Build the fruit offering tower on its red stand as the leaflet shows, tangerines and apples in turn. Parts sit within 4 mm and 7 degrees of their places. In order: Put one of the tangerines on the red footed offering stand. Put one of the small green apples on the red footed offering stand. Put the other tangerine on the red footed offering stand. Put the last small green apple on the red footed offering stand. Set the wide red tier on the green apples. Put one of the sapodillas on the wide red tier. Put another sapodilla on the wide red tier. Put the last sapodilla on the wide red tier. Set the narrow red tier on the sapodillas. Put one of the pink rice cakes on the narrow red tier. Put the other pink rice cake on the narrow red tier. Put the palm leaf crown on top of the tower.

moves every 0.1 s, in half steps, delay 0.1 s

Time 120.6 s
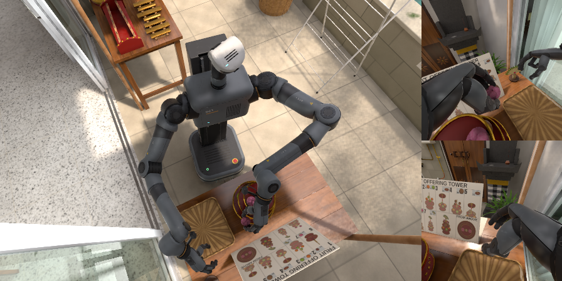C568 R493779225553582521535501406048t517514623i526579624m506580624r487540566e423761318 L532758261456589488475501597030t517476623i526429624m506429624r487458557e612707357

L591470546500488502500e543478578
L580480563500488502500e542480588
L566490578500486500500
L542500586500486500500
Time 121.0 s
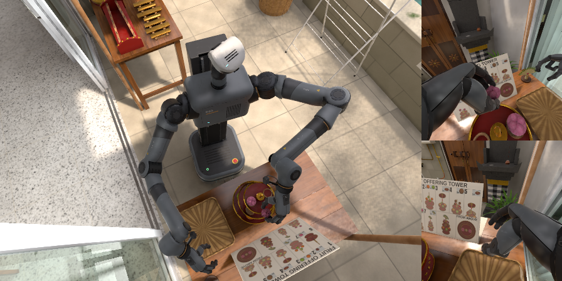C568 R493779225553582521535501406048t517514623i526579624m506580624r487540566e423761318 L552751271457589483466501594030t517476623i526429624m506429624r487458557e622703375

L520508587500486502500
L504510566502490500500t500495500m500502500r500499500
L498508542502494500500
L496506522502496500500
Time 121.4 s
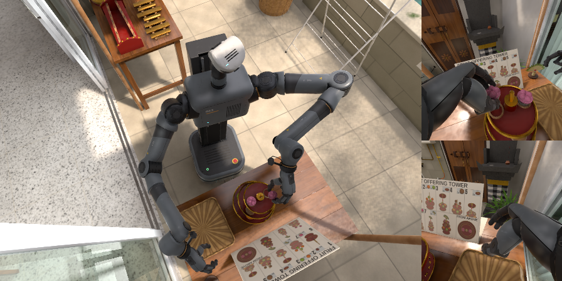C568 R494779225553582521535501406048t517514623i526579624m506580624r487540566e423761318 L559751288458588478457501590030t517476623i526429624m506429624r487458557e628702391

L497504510t500494499i500504500m500503500
L498502504
hold
hold
